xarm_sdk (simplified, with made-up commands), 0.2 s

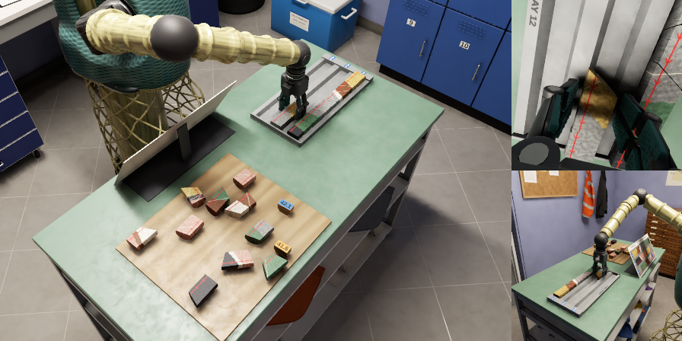R 652 36 47, -1 0 -100, 99 -13 -1, 59. Base. Camera 1223 -1081 1210, -35 54 -77, 84 54 0
arm.set_servo_cartesian([652.3, 36.5, 46.6, -179.6, -0.1, 82.3])
arm.set_gripper_position(451)
base.move(0.0, 0.0, 0.0)

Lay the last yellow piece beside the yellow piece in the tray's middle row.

arm.set_servo_cartesian([652.1, 27.7, 74.4, -179.6, -0.1, 80.3])
arm.set_gripper_position(405)
base.move(0.1, 0.0, 0.0)
